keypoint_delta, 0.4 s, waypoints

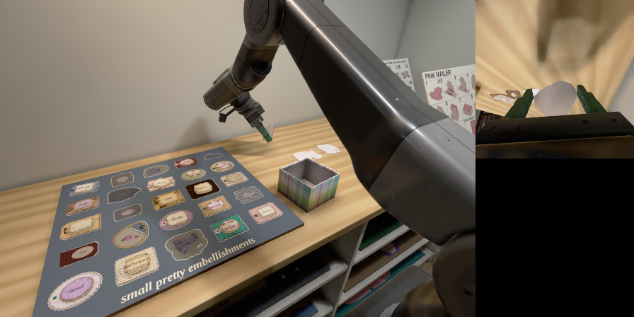R 94 333 775, 55 83 11, -21 0 98, 80. Base. Camera 403, -1 49 87, 100 1 0

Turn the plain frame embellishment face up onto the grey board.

R387557461573426573531425549 B500501500
